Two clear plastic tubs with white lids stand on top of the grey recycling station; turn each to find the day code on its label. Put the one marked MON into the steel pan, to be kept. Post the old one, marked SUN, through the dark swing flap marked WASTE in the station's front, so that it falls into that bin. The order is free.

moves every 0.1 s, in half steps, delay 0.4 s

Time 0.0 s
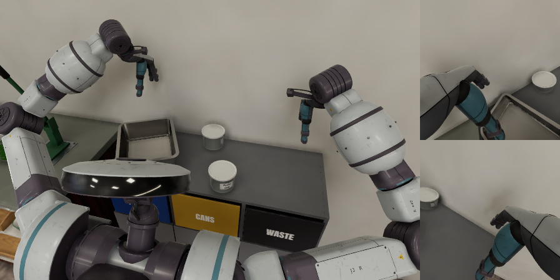C537 R583635445500600500525500597119t521486652i530630654m506630655e623645337 L432620501499600499475499403119t521514652i530370654m506370654e335623437

hold
Rt500498500i500503499m500501500
R500500500t500490496i500512494m500507496
Rt498481490i500517489m500517489
Rt499475484i500524482m500520485
Rt503478483i500521481m500519484
Rt503487487m500515487
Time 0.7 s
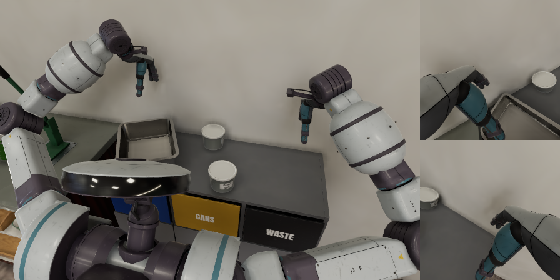C537 R583635445500600500525500597119t521485651i530631653m506631654e623645337 L433620501499600499475499403119t521514652i530370654m506370654e335623437

Rt500494493i500506493
Rm500505496
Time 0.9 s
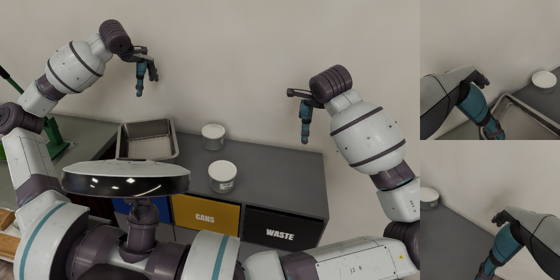C537 R583635445500600500525500597119t520473646i530642648m506641648e623645337 L432620501500600499475499403119t521514652i530370654m506370654e335623437

Rt499500499i500499500m501500500
R484508501501498506500t500505503i500496505m500495505
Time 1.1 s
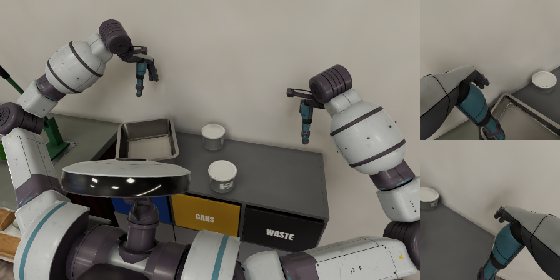C537 R583635445500600500525500597119t522459635i530656635m506653638e623645337 L432620501500600499475499403119t521514652i530370654m506370654e335623437

R460520502503494516500
R440530501506490526500t500505504i500496505m500495505
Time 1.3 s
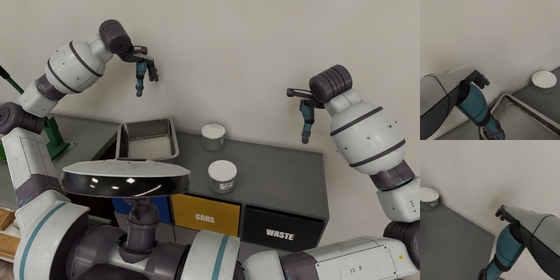C537 R583635445500600500525500597119t522456631i530659631m506659633e623645337 L432620501500600499475499403119t521514652i530370654m506370654e335623437

R428538500507486532500t500504505i500495504m500496503
R420542501505484536500t500504503m500498500
